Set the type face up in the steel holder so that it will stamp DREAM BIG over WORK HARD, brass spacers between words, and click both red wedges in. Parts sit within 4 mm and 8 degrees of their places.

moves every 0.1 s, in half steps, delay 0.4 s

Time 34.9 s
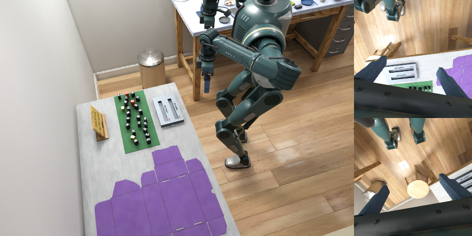C550 R530697541501600500494500400110e521652615 L522701464500600499494499400110e582652419

hold
B500501501
B502504505
B504508511
B505512516
B507515521
B508519525
B510522530
B511526535
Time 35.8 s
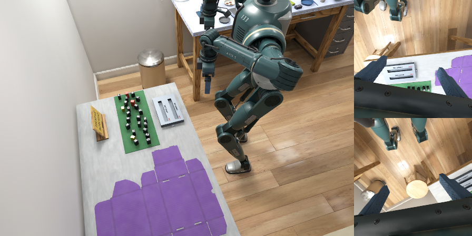C550 R530697539501600500495500400110e519652612 L523700461500600499495499400110e583652417

B512528539
B513531541
B514533544
B514535547
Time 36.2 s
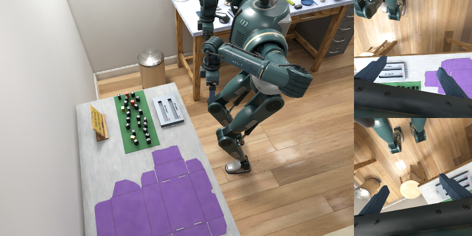C550 R527697525501600500503500400110e510652598 L525700448500600499503499400110e589652408

B515537550
B516538551
B516538551
B516539553
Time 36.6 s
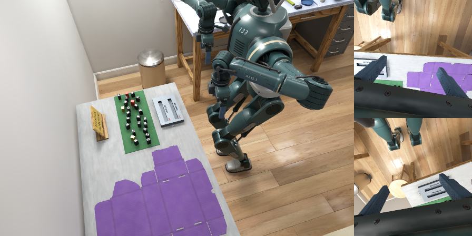C550 R524697503501600500515500401110e498652573 L532700426500600499515499401110e601652395

B516539552
B515538551
B515538551
B515536549
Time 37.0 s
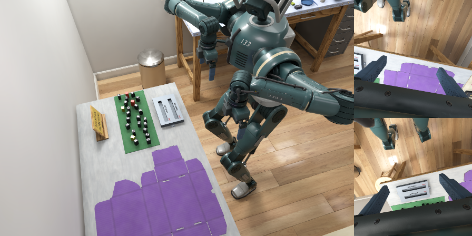C550 R524697475501600500530500405110e488652541 L545701400500600499530499405110e617652380

B514534546
B514533544
B513531541
B512528537
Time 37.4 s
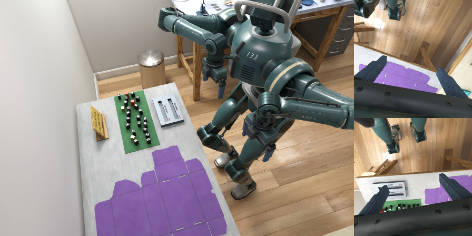C550 R529697447501600500545500411110e484652506 L561700376500600499545499411110e636652368

B510524534
B509521529
B508518524
B507514519
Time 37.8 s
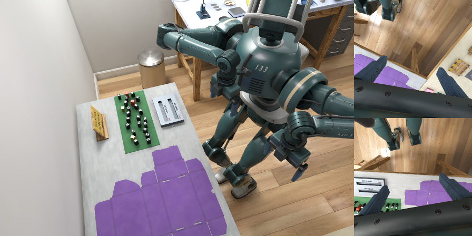C550 R537697424501600501557500418110e484652476 L579701358500600499557499418110e653652360

B505511515
B503507510
hold
hold
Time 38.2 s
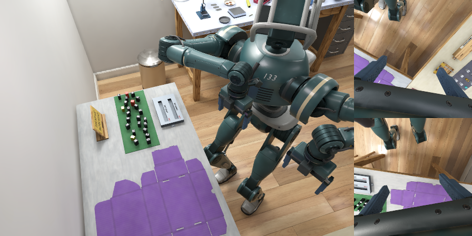C550 R544697409500600501564500423110e486652456 L591701347500600499564499423110e666652356

hold
hold
hold
R488504507500510500460
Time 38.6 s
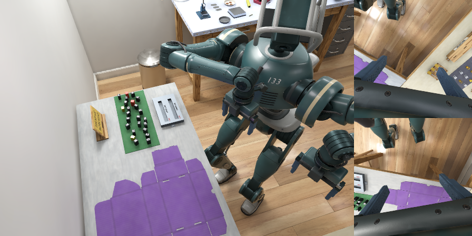C550 R547697404500600501566500425110e487652450 L596701344500600499566499425110e670652355

R474510516500524500460
R453520528500542500460
R432528538500558500460
R416536548500572500460
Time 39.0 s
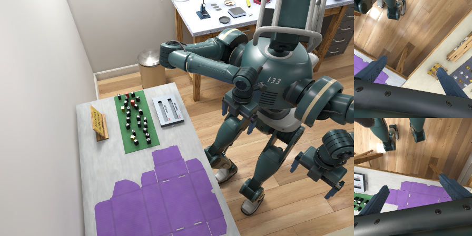C550 R547697404501600501566500425110e487652450 L596701344500600499566499425110e670652355

R406540556500584500460
R399542560500590500460e458516613
R399542560500590500460
R399542560500590500466
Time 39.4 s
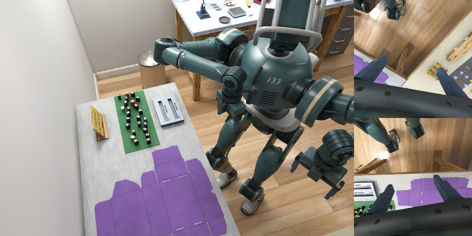C550 R537701410501600500541500409082e480653459 L596701344500600499566499425110e670652355

R400542558500588500500
R399542560502590501500
R399542560502590501500
R399542560501590503500e510528592
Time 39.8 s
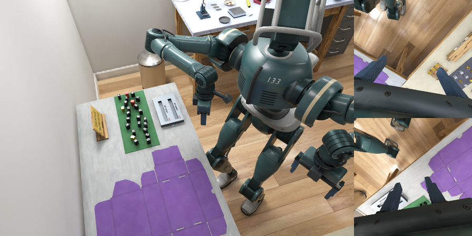C550 R515710423501600500476500403046e470658484 L596701344500600499566499425110e670652355

R400540558499588502500e517522584
R397540559500590500500
R399542560500590500500
R400542558502588501500
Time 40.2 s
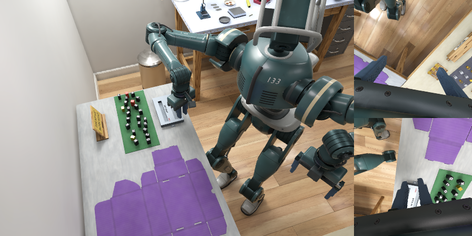C550 R493719436501600500420501440021e469666507 L596701344500600499566499425110e670652355

R400542558502588501500
R400542558501588503500
R397542559501590503500
R399542560500590500500
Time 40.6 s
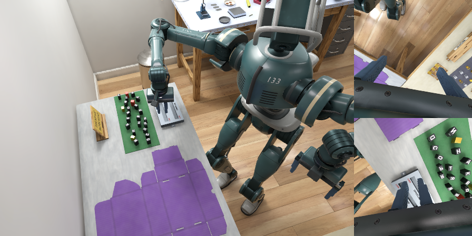C550 R471728448501600499400501504021e473671524 L596701344500600499566499425110e670652355

R403540557499586502500e502504501
R413534551501576503500
R428526538499564502500
R452520525500544500500
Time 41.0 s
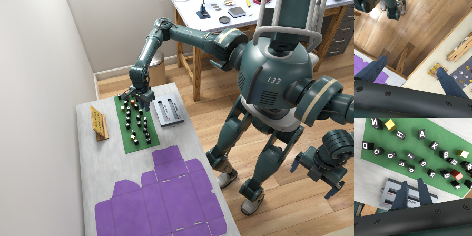C550 R449738461500600500425500566021e476676531 L596701344500600499566499425110e670652355

R471512514499526502500
R487506505
R496502503502502501500
hold
